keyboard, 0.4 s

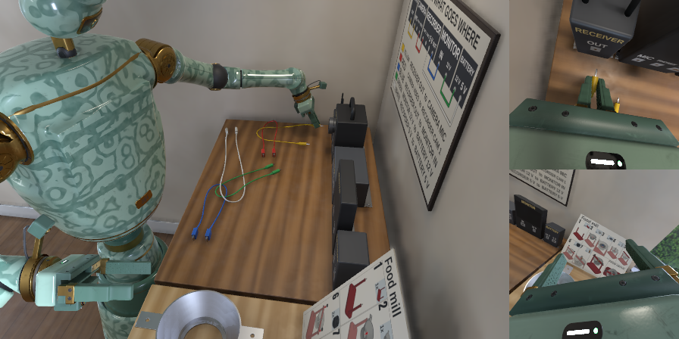R -199 465 325, 99 10 4, 10 -62 -78, 110. L 224 733 1215, 46 88 -8, -16 -1 -99, 11. Base. Camera 1632, -2 62 79, 100 3 0

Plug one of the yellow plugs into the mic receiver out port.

L> d7 f5 x11
